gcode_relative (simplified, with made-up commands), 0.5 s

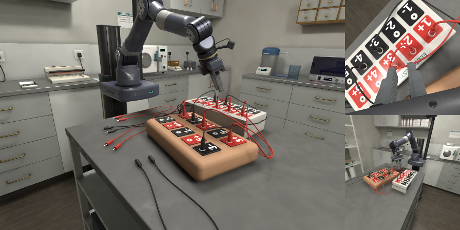R 712 28 1019, 16 43 -89, 87 -49 -8, 19. Base. Camera 1148 -602 1170, -70 63 -34, 66 75 2

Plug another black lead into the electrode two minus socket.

G91 G1 X-75.0 Y16.9 Z6.4 A-5.4 B9.7 C-17.1 S18.9
